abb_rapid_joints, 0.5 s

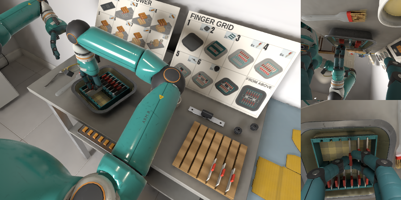R joints 124 43 -66 98 99 -98 21, 475 8 70, 2 5 -100, 45 89 5, 1, tips 0 -10 145, 12 8 146, -12 8 146. L joints 119 51 -84 29 -21 112 -7, 604 164 123, -41 -77 -49, 90 -44 -6, 126, tips 0 75 146, 12 -73 146, -12 -73 146. Torso joints 339. Camera 68 -328 594, 61 15 -78, 29 -96 4
T_ROB_R: MoveAbsJ [123.9,42.6,-65.7,97.7,99.0,-97.7,20.5], vmax, fine, tool0;
T_ROB_R: g_MoveTo 1.3;
T_ROB_R: Set_thumb [0.0,-10.1,144.7];
T_ROB_R: Set_index [11.5,8.3,146.0];
T_ROB_R: Set_middle [-11.5,8.2,146.4];
T_ROB_L: MoveAbsJ [119.3,50.6,-84.0,28.5,-21.0,111.7,-6.7], vmax, fine, tool0;
T_ROB_L: g_MoveTo 126.1;
T_ROB_L: Set_thumb [0.0,74.6,145.7];
T_ROB_L: Set_index [11.5,-73.1,146.4];
T_ROB_L: Set_middle [-11.5,-72.6,146.3];
Set_torso [339.1];

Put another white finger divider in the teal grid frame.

T_ROB_R: MoveAbsJ [123.3,42.7,-65.9,98.0,98.5,-97.2,20.4], vmax, fine, tool0;
T_ROB_R: g_MoveTo 0.0;
T_ROB_R: Set_thumb [0.0,-0.9,140.8];
T_ROB_R: Set_index [11.5,1.6,143.1];
T_ROB_R: Set_middle [-11.5,1.4,143.4];
T_ROB_L: Set_thumb [0.0,74.7,145.8];
T_ROB_L: Set_index [11.5,-73.3,146.2];
T_ROB_L: Set_middle [-11.5,-72.7,146.3];
